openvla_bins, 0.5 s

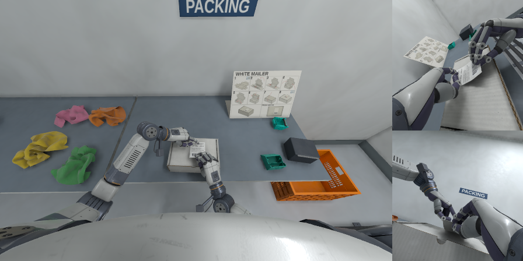R 8 126 614, -50 -45 74, 5 -87 -49, 0, tips 15 40 124, 21 52 125, 4 52 125, -12 54 121, -27 49 109. L -55 78 679, 18 54 82, -92 38 -5, 0, tips 32 -78 94, 28 -110 121, 5 -40 64, -10 -38 59, -22 -37 54. Base. Head 0 53. Camera 1484, 0 -60 -80

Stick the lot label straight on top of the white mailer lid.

128 128 128 128 128 128 0 128 128 128 128 128 128 128 128 128 128 128 128 128 128 128 128 134 135 128 128 128 0 128 128 128 128 128 128 128 128 128 128 128 128 128 128 128 128 128 128 128 128
